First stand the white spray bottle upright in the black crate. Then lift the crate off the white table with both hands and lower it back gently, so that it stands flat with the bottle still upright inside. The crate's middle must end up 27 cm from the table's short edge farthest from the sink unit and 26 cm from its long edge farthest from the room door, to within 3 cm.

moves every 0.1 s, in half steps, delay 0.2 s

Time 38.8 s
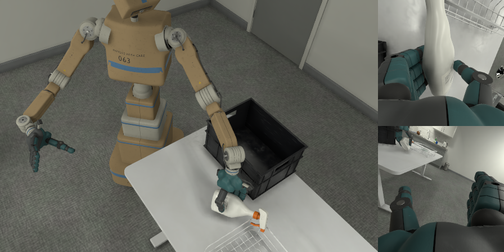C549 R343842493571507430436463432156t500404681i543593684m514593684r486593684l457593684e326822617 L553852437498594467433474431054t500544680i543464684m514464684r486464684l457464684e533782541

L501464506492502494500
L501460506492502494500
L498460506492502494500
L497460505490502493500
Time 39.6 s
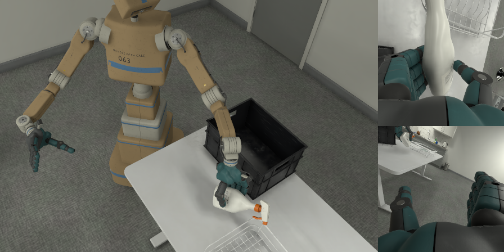C549 R343841493571507430436463432156t500404681i543593684m514593684r486593684l457593684e326822617 L554841437504590457429472435054t500544680i543464684m514464684r486464684l457464684e540790549

hold
hold
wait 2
L499492504
hold
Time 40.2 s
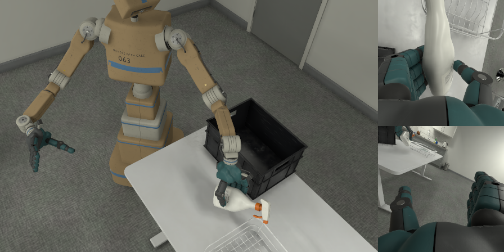C549 R343841493571507430436463432156t500404681i543593684m514593684r486593684l457593684e326822617 L554840437504590457429472435054t500544680i543464684m514464684r486464684l457464684e541790549

hold
L498490503
hold
L498488506
L493480510497504498500
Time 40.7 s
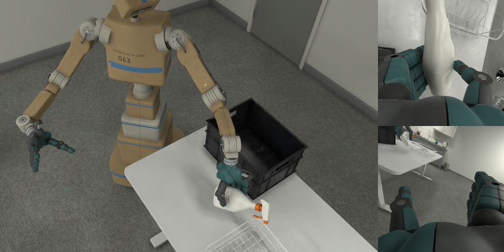C549 R343841493571507430436463432156t500404681i543593684m514593684r486593684l457593684e326822617 L555841437504590457429472435054t500544680i543464684m514464684r486464684l457464684e540789549

L487468515495508497500
L479458519493510495500
L474452523493512495500
L470444528493516493500
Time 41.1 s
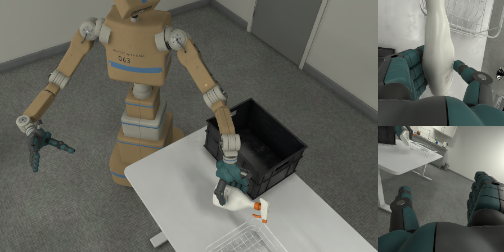C549 R343841493571507430436463432156t500404681i543593684m514593684r486593684l457593684e326822617 L553837438504589455426472438054t500544680i543464684m514464684r486464684l457464684e544792552

L465438532491520491500
L456430535489524492500
L451426539486526492500
L446426542486528492500
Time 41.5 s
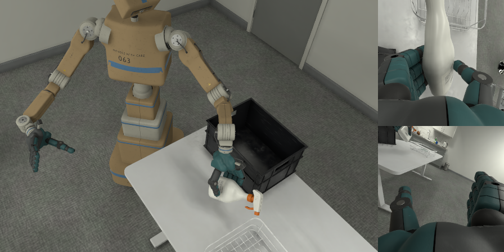C549 R343841493571507430436463432156t500404681i543593684m514593684r486593684l457593684e326822617 L546826444502586449418473450054t500544680i543464684m514464684r486464684l457464684e550793559

L443430543486530492500
L440436543484532491500
L441444542481530492500
L440452541480530493500
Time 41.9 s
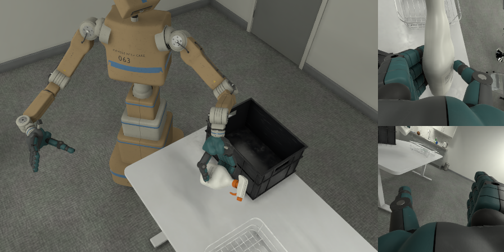C549 R343841493571507430436463432156t500404681i543593684m514593684r486593684l457593684e326822617 L534812452496580440408474472054t500544680i543464684m514464684r486464684l457464684e559792567

L438460539477530494500
L435472540477530494500
L433482539476528495500
L434494534473526496500
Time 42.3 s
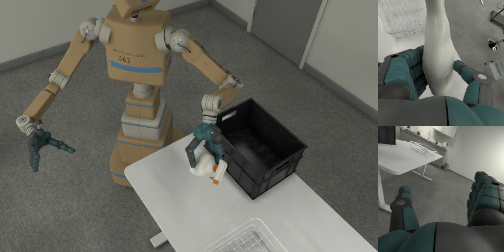C549 R343841493571507430436463432156t500404681i543593684m514593684r486593684l457593684e326822616 L521804459486570430403477497054t500544680i543464684m514464684r486464684l457464684e566791575

L435506533473524496500
L434520532472522495500
L432530530469520495500
L432544528470516498500
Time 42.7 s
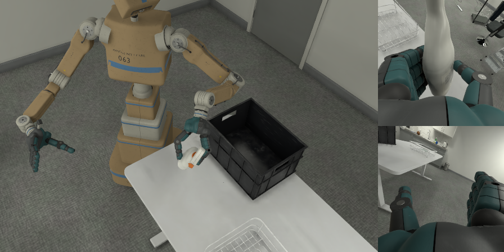C549 R343841493571507430436463432156t500404681i543593684m514593684r486593684l457593684e326822616 L506805466475557422403483519054t500544680i543464684m514464684r486464684l457464684e565800584

L435554523470514498500
L440562519471510496500
L447564516472506498500
L454564514477504498500
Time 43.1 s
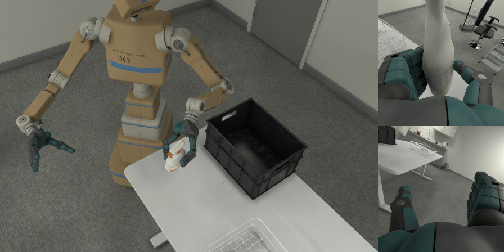C549 R343841493571507430436463432156t500404681i543593684m514593684r486593684l457593684e326822616 L491817470466538414406493534054t500544680i543464684m514464684r486464684l457464684e548824598

L460562511480502498500
L465558507481502499500
L471556506486500500500
L482550505490500500500
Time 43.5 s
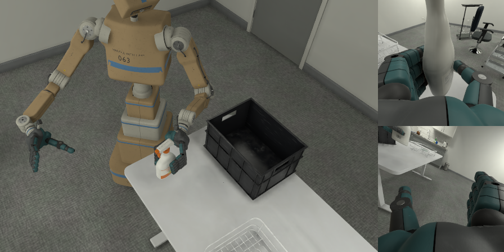C549 R342841493571507430436463432156t500404681i543593684m514593684r486593684l457593684e326822616 L481832472464524410407502537054t500544680i543465684m514465684r486465684l457465684e527838611

L490548503
L498542503
L500534503500500500500
L503528502
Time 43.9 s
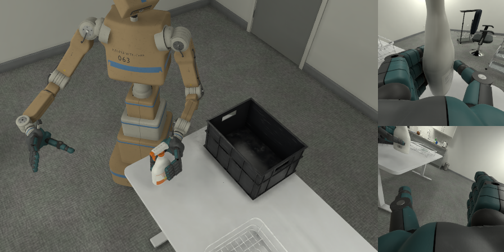C549 R342842493571507430436463432156t500404681i543593684m514593684r486593684l457593684e326822616 L476844473464517408407505537054t500544680i543465684m514465684r486465684l457465684e518841615

L503522502
L502516501
L502510501
hold
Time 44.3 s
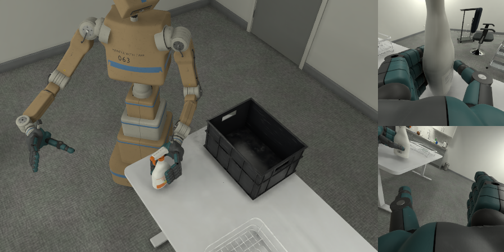C549 R342841493571507430436463432156t500404681i543593684m514593684r486593684l457593684e326822616 L477851473464517408407505537054t500544680i543465684m514465684r486465684l457465684e517841616

hold
hold
L500496503502500501500
hold
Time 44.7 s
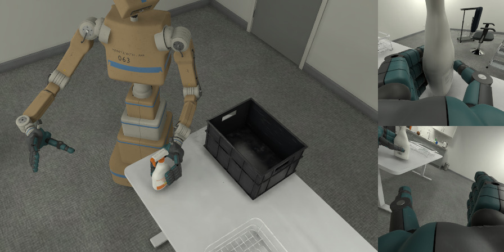C549 R342841493571507430436463432156t500404681i543593684m514593684r486593684l457593684e326822616 L476853473464518408407505538054t500544680i543465684m514465684r486465684l457465684e517841616

L502498501
L502502501
L502506501
L500506503
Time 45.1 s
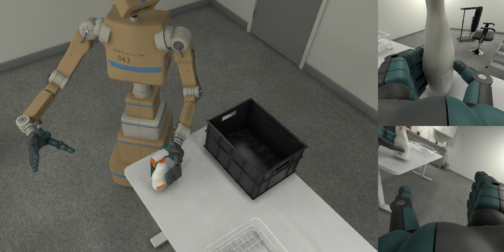C549 R342842493571507430436463432156t500404681i543593684m514593684r486593684l457593684e326822616 L476854473464518409407504538054t500544680i543465684m514465684r486465684l457465684e517841616

L500506503
L503506502
L503506502
L502506501
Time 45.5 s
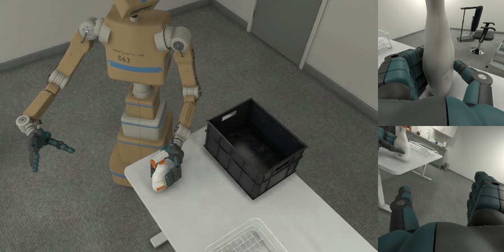C549 R342842493571507430436463432156t500404681i543593684m514593684r486593684l457593684e326822616 L476856473464518409407504538054t500544680i543465684m514465684r486465684l457465684e516841616

L500508503
L502494501
hold
L502494501
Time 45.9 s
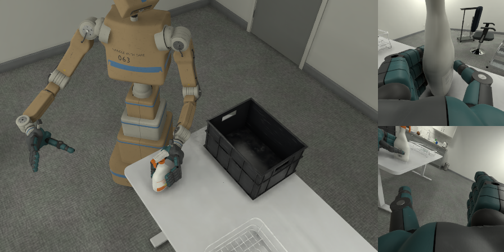C549 R342841493571507430436463432156t500404681i543593684m514593684r486593684l457593684e326822616 L476857473464518409407505538054t500544680i543465684m514465684r486465684l457465684e516841616

hold
hold
hold
L500498503t500484497i500507498m500507498r500507498l500507498
L500500503t500496500i500502500m500502500r500502500l500502500
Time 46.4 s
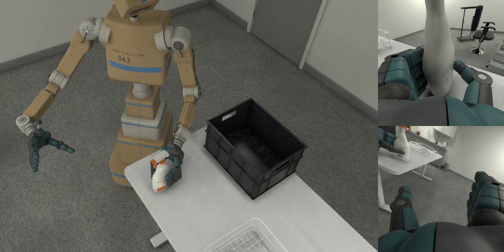C549 R342842493571507430436463432156t500404681i543593684m514593684r486593684l457593684e326822616 L476857473464518409407504538054t500544680i543465684m514465684r486465684l457465684e516841616

Lt500501500i500499500m500499500r500499500l500499500
L502500501t500501500i500499500m500498500r500499500l500499500
Lt500502500i500498500m500498500r500498500l500498500
L503498502t500502500i500497500m500497500r500497500l500497500
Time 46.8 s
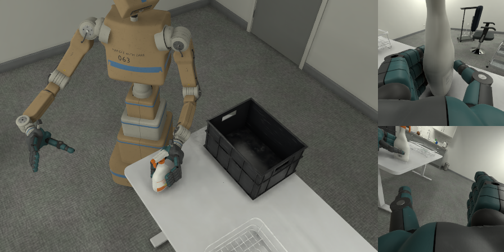C549 R342841493571507430436463432156t500404681i543593684m514593684r486593684l457593684e326822616 L476857473464518409407505538057t500546680i543464684m514464684r486464684l457464684e516841616

L505494506t500506500i500491500m500491500r500491500l500490500
L506488512t500513500i500485500m500485500r500485500l500485500
L507482517t500518500i500482500m500482500r500482500l500482500
L507480517t500513500
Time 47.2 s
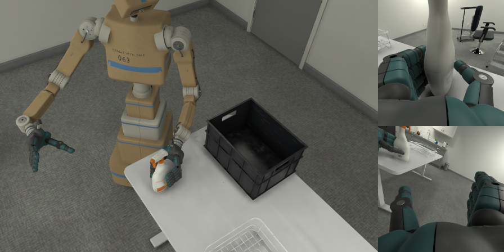C549 R342842493571507430436463432156t500404681i543593684m514593684r486593684l457593684e326822616 L477856473464518409407504538066t500550680i543458684m514458684r486458684l457458684e516841617

L505486511t500506500
Lt500501500
Lt500499500
hold
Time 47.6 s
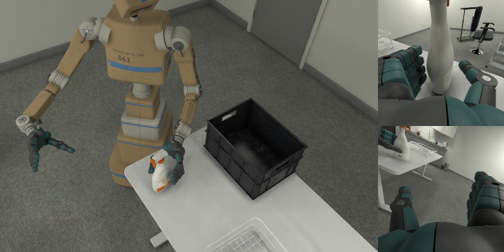C549 R342842493571507430436463432156t500404681i543593684m514593684r486593684l457593684e326822616 L478854476464518409407504538094t500562680i543443684m514443684r486443684l457443684e518841619

hold
hold
L503498502
L506500502
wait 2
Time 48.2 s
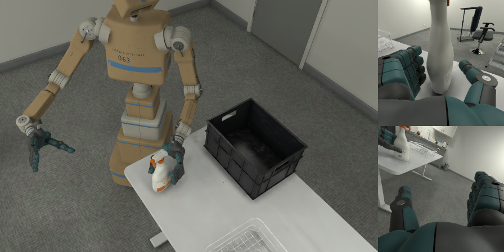C549 R342842493571507430436463432156t500404681i543593684m514593684r486593684l457593684e326822616 L478854476464518409407504538093t500562680i543442684m514442684r486442684l457442684e518841619

L502496501
hold
R503494502 L502494501
R503486502e501490491 L502488501e497492493
R502474501e503476490 L502476501e497480493
R502462501e503464490 L502464501e496468492
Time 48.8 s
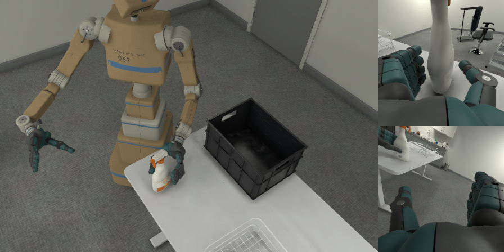C549 R342841493571507430436463432156t500404681i543593684m514593684r486593684l457593684e326822616 L478853476464518409407504538093t500562680i543442684m514442684r486442684l457442684e518840619

R502454501e503458490 L502456501e497462493
R503446502e500456493 L502448501e497460493
R502448504e500456493 L502448501e499460494
R500454503e503458492 L503456502e497460493
